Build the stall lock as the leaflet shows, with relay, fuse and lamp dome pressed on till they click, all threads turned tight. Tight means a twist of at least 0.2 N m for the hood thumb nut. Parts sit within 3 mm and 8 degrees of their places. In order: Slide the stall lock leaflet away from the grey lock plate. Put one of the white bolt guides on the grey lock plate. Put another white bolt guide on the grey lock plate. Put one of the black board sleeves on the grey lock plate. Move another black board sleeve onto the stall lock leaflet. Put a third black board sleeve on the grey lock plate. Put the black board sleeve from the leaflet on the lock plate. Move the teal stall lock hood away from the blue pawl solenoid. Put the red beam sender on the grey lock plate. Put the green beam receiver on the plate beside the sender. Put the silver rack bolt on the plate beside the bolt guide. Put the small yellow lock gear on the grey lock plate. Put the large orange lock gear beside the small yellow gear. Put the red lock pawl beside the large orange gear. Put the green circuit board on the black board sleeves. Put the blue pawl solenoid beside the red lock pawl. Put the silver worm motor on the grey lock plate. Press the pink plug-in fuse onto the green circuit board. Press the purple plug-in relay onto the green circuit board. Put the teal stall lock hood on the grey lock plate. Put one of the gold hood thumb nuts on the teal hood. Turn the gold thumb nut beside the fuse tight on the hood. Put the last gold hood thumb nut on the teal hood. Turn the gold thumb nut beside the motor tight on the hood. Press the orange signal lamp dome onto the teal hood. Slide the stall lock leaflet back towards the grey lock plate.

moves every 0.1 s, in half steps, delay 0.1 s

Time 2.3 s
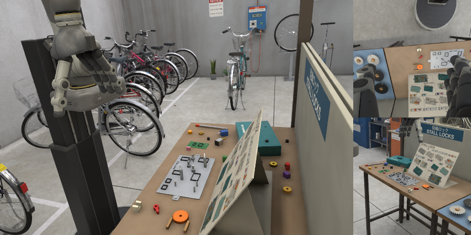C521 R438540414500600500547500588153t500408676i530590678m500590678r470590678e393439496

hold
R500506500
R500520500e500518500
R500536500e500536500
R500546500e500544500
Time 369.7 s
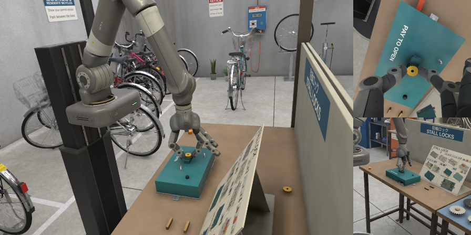C521 R500621469500600500600500507022t500477676i530614666m500522678r470610669e457466490

hold
hold
hold
hold
R500498500
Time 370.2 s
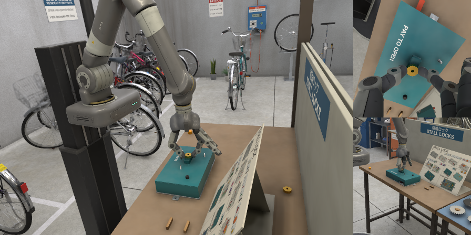C521 R500621469500600500600500507022t500477676i530612667m500522678r470614666e457466490

hold
R500496500
R500494500
R500492500
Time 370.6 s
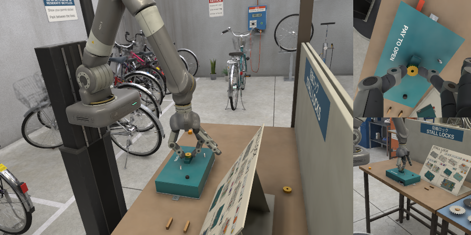C521 R500621469500600500600500507022t500477676i530612667m500522678r470614666e456466490

R500492500
R500492500
hold
hold
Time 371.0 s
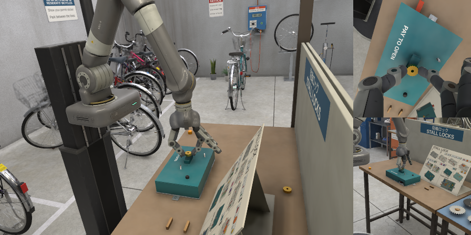C521 R500619469500600500600500507022t500477676i530612667m500522678r470614666e455465491

hold
R498500497500498500500
R493500490
R487500484500496500500
R482498476500494500500
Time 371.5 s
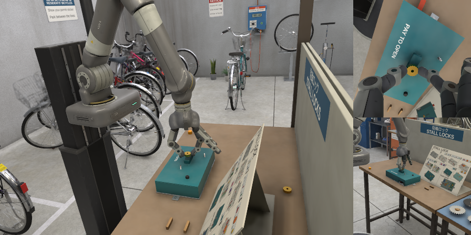C521 R499619467500600500600500508022t500477676i530612667m500522678r470614666e455465490

R479498468500492500500
R477500465500492500500
R478502466500492500500
R482502471500494500500
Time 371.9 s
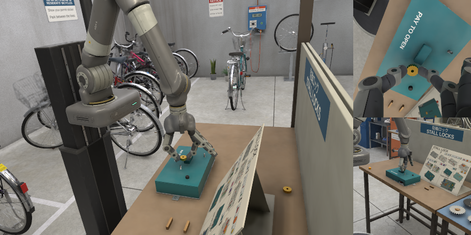C521 R494619460500600500599500514022t500477676i530612667m500522678r470614666e452464487

R487504480500496500500
R491506487500496500500
hold
hold
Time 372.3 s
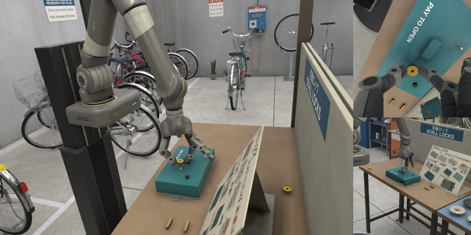C521 R492620456500600500598500517022t500477676i530612667m500522678r470614666e451465483

hold
R500502500
R500504500
R500504500
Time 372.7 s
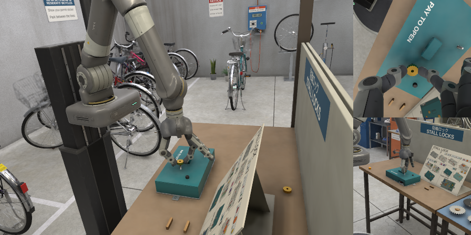C521 R492621456500600500598500517022t500477676i530612667m500522678r470614666e451465483

R500504500
R500504500
R500506500
R498510501
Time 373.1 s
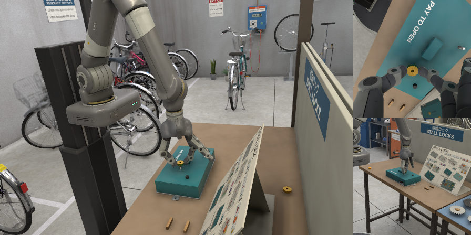C521 R492622456500600500598500517022t500477676i530612667m500522678r470614666e452466483

R498512501
R500510500
R500508500502500499500
hold
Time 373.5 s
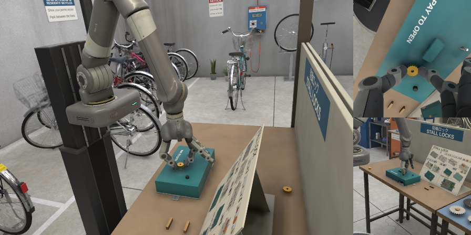C521 R492624457500600500598500517022t500477676i530612667m500522678r470614666e453467482

hold
hold
hold
R500500500498544501500t500505499m500491497
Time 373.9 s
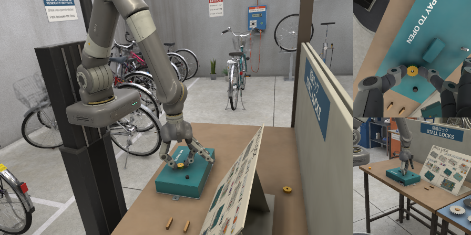C521 R492624456500600501598499517022t500477676i530612667m500522678r470614666e453467481

R503500501498590501500t500507498i500499500m500487496r500498501
R503500501498604501500i500498501r500496503
R500500500500604500500t500508498i500498501r500496503
R500496500498608497500t500508497i500501500r500494504e523498542
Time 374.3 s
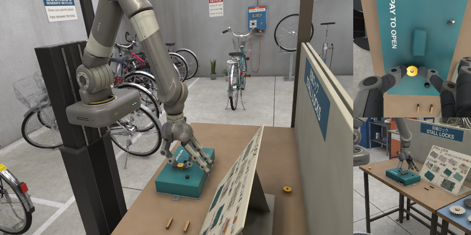C521 R492624456500600500590500456021t500477676i530607671m500521678r470612668e457468486

R500492500494612494500r500497502
R500490500491612497500
R500490500492612498500i500499500r500499501
R500494500494610499500i500497502
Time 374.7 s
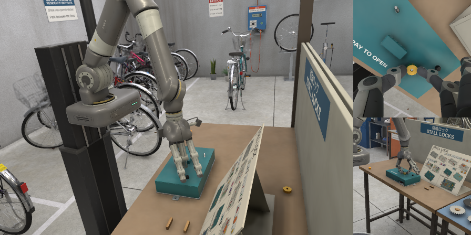C521 R492623456501600495525495403020t500477676i530608670m500520678r470608670e462467496

R500498500497608499500t500508498i500496502m500492497r500499500
R500502500498608501500t500504499i500498501m500497499r500503498
R500504500498608501500i500502498r500507495
R499506498500606500500t500503499i500502499m500497499
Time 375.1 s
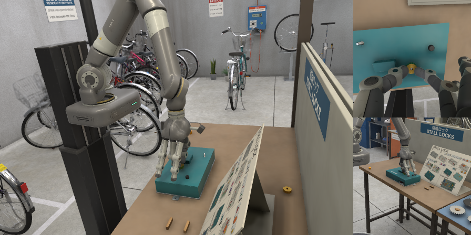C521 R492622457496600494445493417012t500480675i530604672m500515676r470606672e469470508

R499506498501606502500i500501499m500498500r500507495
R499506498501606502500
R497506499498606501500t500504499i500500499m500497499
R497506499500608500500
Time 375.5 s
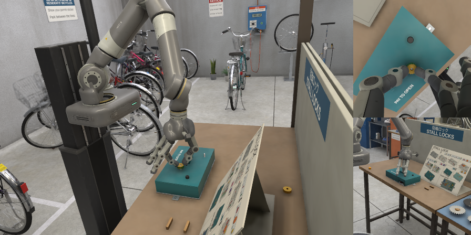C521 R492622456493600499402493484011t500481675i530605671m500515676r470611668e477477517

R497506499500608500500i500500499m500496499r500502498
R497506499501606502500t500504499i500497502m500495499r500501499
R498506501501600502500t500504499i500495503m500494498r500499500
R498506501501562502500t500504499i500495503m500493498r500500499
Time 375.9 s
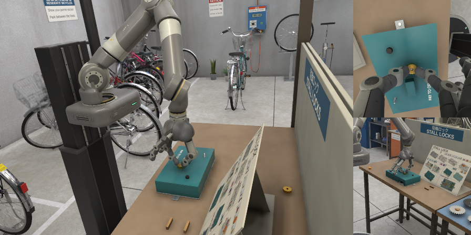C521 R492622456495600504421493561010t500482674i530604671m500515676r470609669e484485525

Rt500504499i500493504r500501499
Ri500494503r500502498
hold
R499506503500500500500r500506496
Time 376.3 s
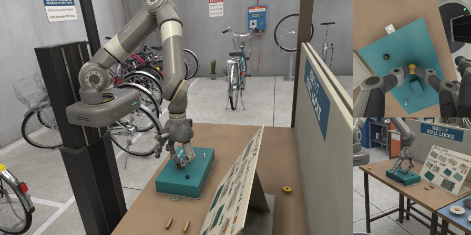C521 R492622456495600505433493574009t500483674i530597675m500515677r470604673e487488527

Rt500500499i500506497m500497499r500510494
R498504501503490501500t500494501i500519489m500503500r500517488
R498502501503448501500t500491502i500521487m500508502r500512491
R497500502500406500500t500490502i500516489m500509502r500513489
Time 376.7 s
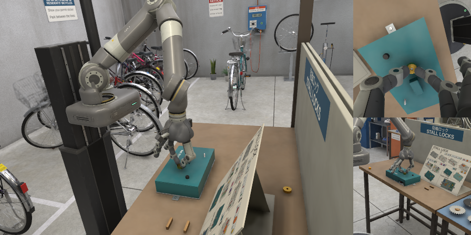C521 R492622456495600505428493569011t500482674i530607670m500516676r470614666e486488527

R497500502500388500500t500491502i500513490m500508502r500507494
R498500501500384500500t500496500m500503500r500507494
R500500500500386500500t500499500r500503497
R500500500500386500500
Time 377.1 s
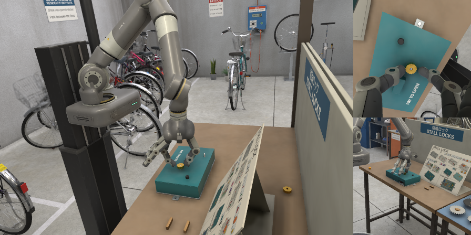C521 R492622456493600499401493492028t500473676i530623658m500524678r470624658e480480520

R498500501500386500500i500501499
R498500501500386500500
R500500500500386500500
R500500500500388500500
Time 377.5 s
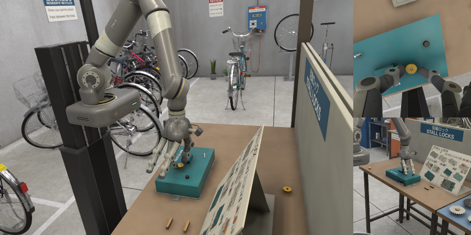C521 R492622456496600494443493418028t500473676i530624657m500524678r470624657e472472511

R500500500500386500500
R498500501500386500500
R498500501500388500500
R500500500500388500500
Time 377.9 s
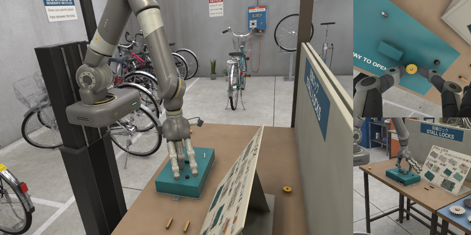C521 R492622456501600493516493402027t500474676i530624657m500524678r470624657e463467501

R499500498500386500500
R499502498503386501500
R499500498503386501500
R500500500500386500500
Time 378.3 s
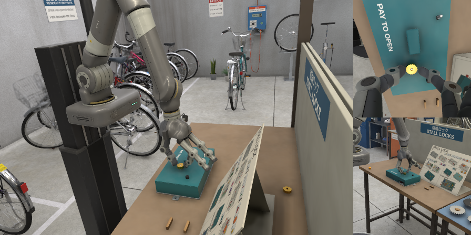C521 R492623456506600497591493460027t500474676i530624657m500524678r470624657e455465489

R500500500500388500500
R500502500502388499500
R501502497502386499500
R499500498500386500500
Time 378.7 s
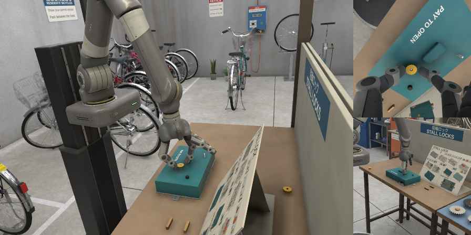C521 R492623457506600503589493544027t500474676i530624657m500524678r470624657e448466478

R498500501501386502500
R500502500501386502500
R502502499500386500500
R502500499502396499500
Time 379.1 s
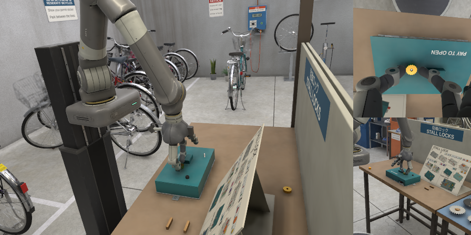C521 R492623457501600507522493597027t500474676i530624657m500524678r470624657e443469468

R500500500500436500500
hold
R501500502500498500500
hold
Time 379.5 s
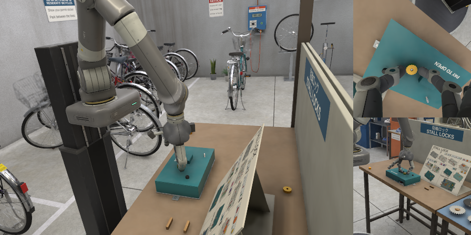C521 R492623456499600507483493598027t500474676i530624657m500524678r470624657e441470464

hold
Rt500504500m500496500
Rm500495500
Rt500504500
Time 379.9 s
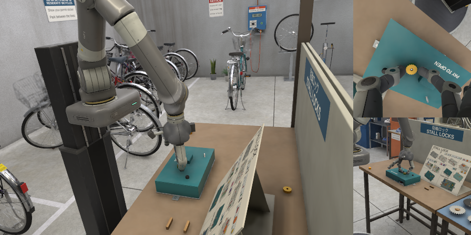C521 R492623457499600507483493598025t500475676i530624657m500523678r470624657e441470464

Rt500499500m500495500
Rt500501500m500499500
Rt500505498i500498502m500493497r500498502
R500500500500508500500i500495505r500495504
R498502501500548500500t500506498i500493506r500494505
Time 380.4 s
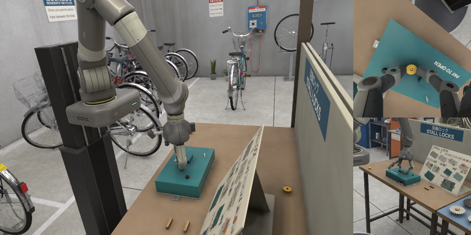C521 R492623457499600507484493598019t500476676i530624658m500519678r470624657e441470464

R498502501500592500500i500493506m500495499r500494505
R498502501500612500500i500496503r500495504
R498502501500616500500i500496503r500495504
R500502500500614500500r500494504
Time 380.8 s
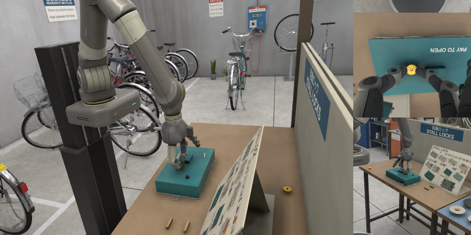C521 R492623456503600506550493586017t500478675i530617664m500518677r470617663e443468469

R500502500500614500500i500497502e528490544
R500502500500614500500
R500502500500614500500i500497502r500499501
R500502500500614500500
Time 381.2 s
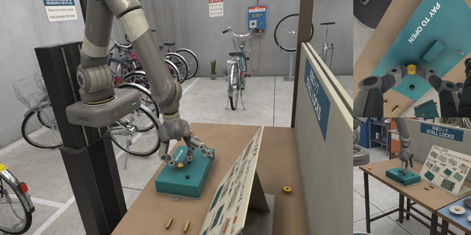C521 R492623456507600501598493517016t500478675i530613666m500517677r470612666e448466478

R500502500500614500500
R500502500498614501500
R500502500498614501500
R501504502500614500500
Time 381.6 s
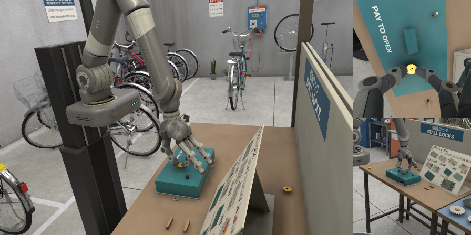C521 R492623456506600495575493435016t500478675i530612667m500517677r470612667e455465488

R500504500500614500500
R500502500501614502500
R500504500499614503500
R500504500498616501500
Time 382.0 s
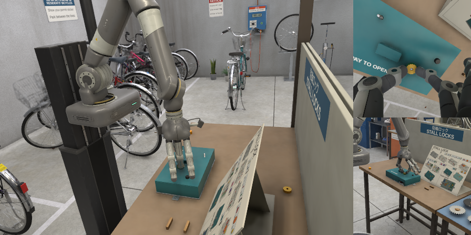C521 R492623456500600494498494400016t500478675i530612667m500517677r470612667e463467500

R500504500498614501500
R500504500500614500500
R500504500500614500500
R499504498501614502500
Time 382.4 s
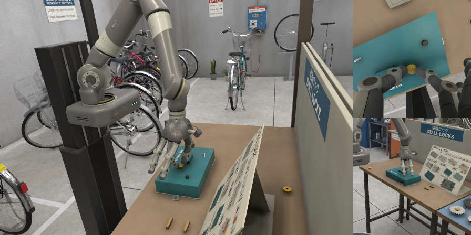C521 R492623456495600496421493438016t500478675i530612667m500517677r470612667e472473512

R499504498501614502500
R500504500500614500500
R498504501500614500500
R499504498501614502500
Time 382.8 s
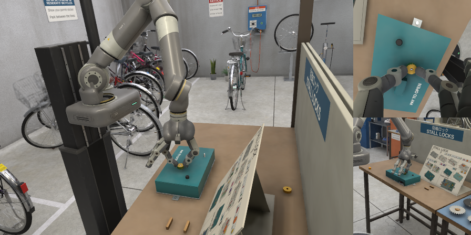C521 R492623457494600501402494521015t500478675i530612667m500517677r470612667e481480520

R499504498501606502500
R498504501500566500500
R498504501500522500500
hold
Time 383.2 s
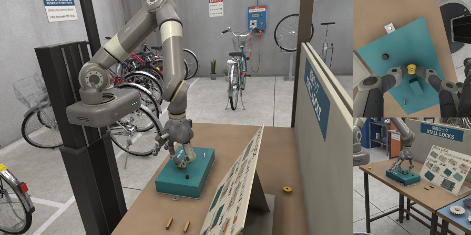C521 R492623456496600505433493574015t500479675i530612667m500517677r470612667e486488526

hold
R498502501m500497499
R498500501500490500500t500501500m500499500
R498500501500450500500t500499500m500501500
R498498501501408502500t500498500m500502500
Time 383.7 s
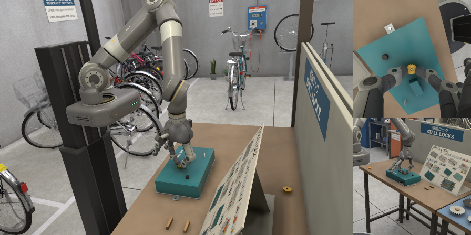C521 R492623456496600505432493573015t500479675i530612667m500517677r470612667e486488526

R500498500501388502500t500497500m500504500
R501500502500384500500m500503500
R501500502500384500500t500498500
R500500500500386500500t500499500i500503498m500503500r500503498
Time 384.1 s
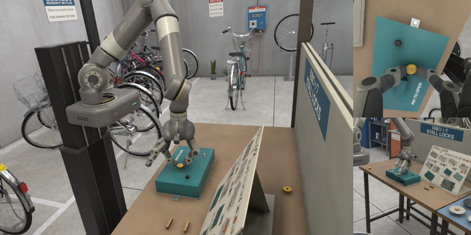C521 R492623456493600500400493503021t500476675i530612667m500520677r470612667e480480520

R500500500500386500500i500507495r500507495
R498500501500386500500t500499501i500509493m500503501r500510493
R498500501500386500500i500509493r500509493
R500500500500386500500i500506495r500506495
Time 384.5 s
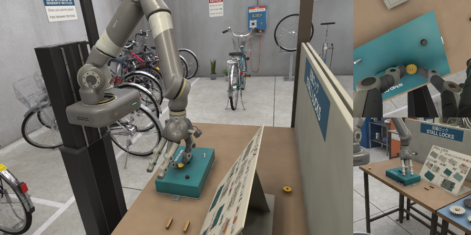C521 R492623456495600495435493425024t500475675i530618663m500522677r470618663e472472512

R500500500502386499500i500504497
R500500500502388499500t500499500
R497500499500388500500r500501499
R497500499500386500500i500501499
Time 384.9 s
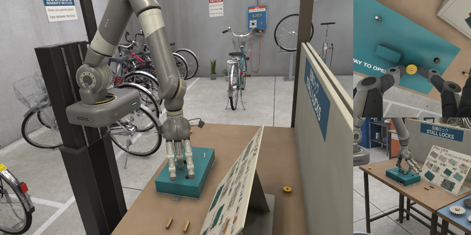C521 R492623456501600493517493402026t500474676i530623658m500524678r470624658e463467500

R500500500500386500500
R499500498501386502500
R499500498503386501500
R500500500502386499500
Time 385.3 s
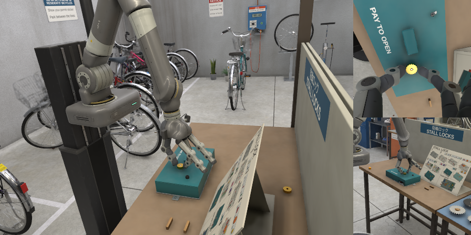C521 R492623456506600496587493450027t500474676i530624657m500524678r470624657e455465489

R499500498502388499500
R500502500500386500500
R502502499500386500500
R500500500501388502500
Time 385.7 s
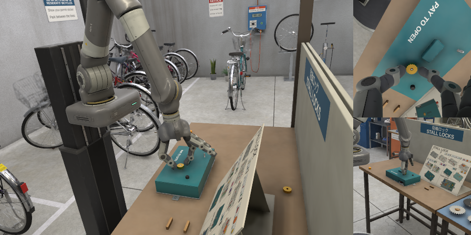C521 R492623457506600502593493535027t500474676i530624657m500524678r470624657e448466477

R499500498501388502500e482512464
R500502500502386499500
R501502502502386499500
R500500500500394500500
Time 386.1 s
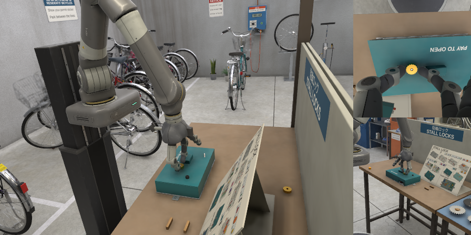C521 R492623457502600506532493594027t500474676i530624657m500524678r470624657e443469469

R500500500500436500500
R500502500500478500500
R500500500
hold
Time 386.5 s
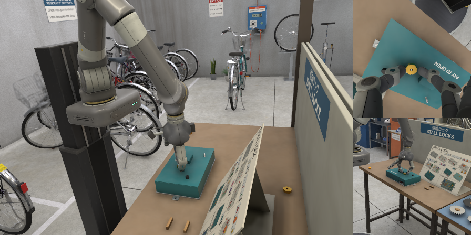C521 R492623457499600507481493598027t500474676i530624657m500524678r470624657e441471464

Rt500504500m500496500
Rt500505500m500495500
Rm500495500
Rt500499500m500495500
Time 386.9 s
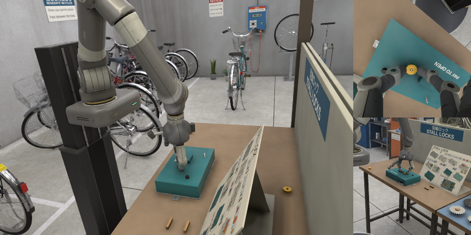C521 R492623456499600507482493598021t500476676i530624657m500520678r470624657e441471464

Rt500502499m500497499
Rt500506498i500497502m500492497r500497503
R500500500500508500500i500495504m500493497r500493505
R500502500500550500500i500493506r500493506
R500502500500594500500i500493505r500495504
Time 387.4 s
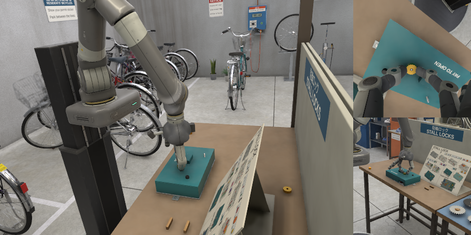C521 R492623456499600507489493599018t500477676i530621660m500518678r470620661e441470465

R498502501500612500500i500492506r500494504
R498502501500614500500
R500502500500614500500
R500502500500614500500i500498501r500498502
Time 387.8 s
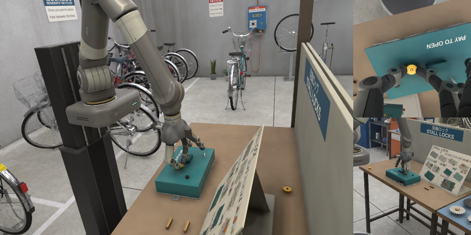C521 R492623456505600505567493574018t500477676i530613666m500518678r470613666e444468471

R500500500500614500500
R500502500500614500500
R500502500500614500500
R500502500500614500500e539498556
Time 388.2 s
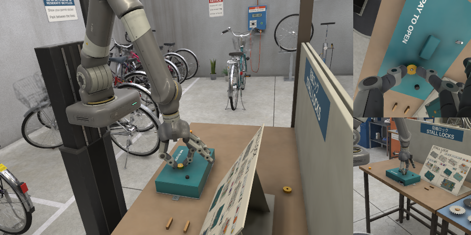C521 R492623456507600500600493495018t500477676i530611667m500518678r470612667e450466480

R500502500500614500500
R500502500498614501500
R500502500499614503500
R500502500500616500500
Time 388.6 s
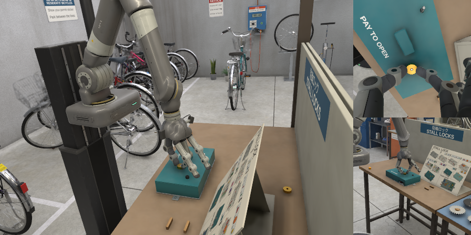C521 R492623456504600495560493420018t500477676i530611667m500518678r470612667e458466492

R500502500500614500500
R500502500498614501500
R500502500499614503500
R500502500501614502500
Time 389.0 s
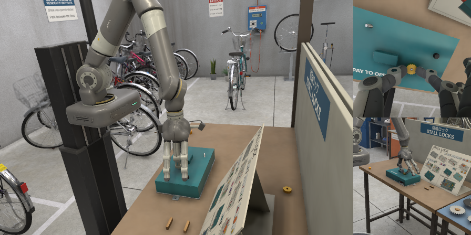C521 R492623456499600493476493403017t500477676i530611667m500518677r470612667e466469504

R499504498500614500500
R499504498498614501500
R500502500498614501500
R500502500500614500500
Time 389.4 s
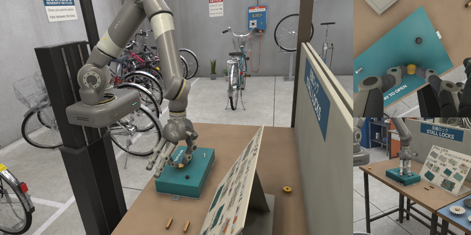C521 R492623456494600497410493457017t500477676i530611667m500517677r470612667e475475515

R497504499501614502500
R497504499501616502500
R500504500500616500500
R498504501500606500500
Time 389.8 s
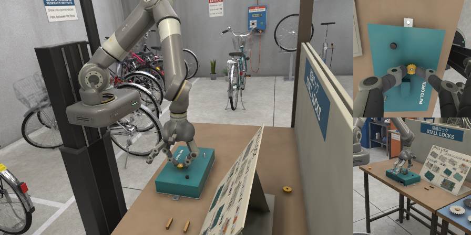C521 R492623456494600503410493542016t500478675i530611667m500517677r470612667e483484524

R497504499501564502500
R498504501501522502500
R498504501
hold
